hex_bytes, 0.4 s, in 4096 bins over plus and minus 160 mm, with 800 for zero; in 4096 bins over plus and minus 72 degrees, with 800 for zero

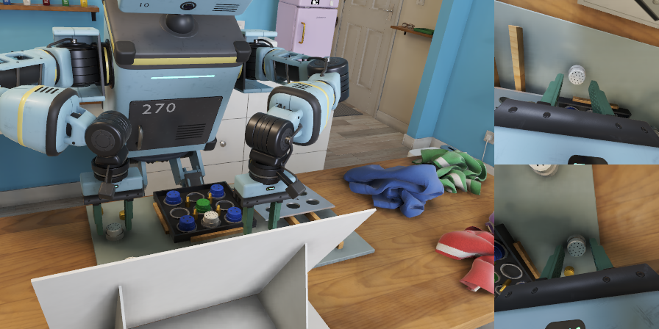R -236 521 720, -2 100 0, -91 -2 -42, 46. L 66 496 711, 1 100 -1, -91 0 -42, 46. Base. Camera 557, 4 44 90, 100 -8 0

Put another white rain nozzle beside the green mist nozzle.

800800800800800800D7B800800800800800800946800800800
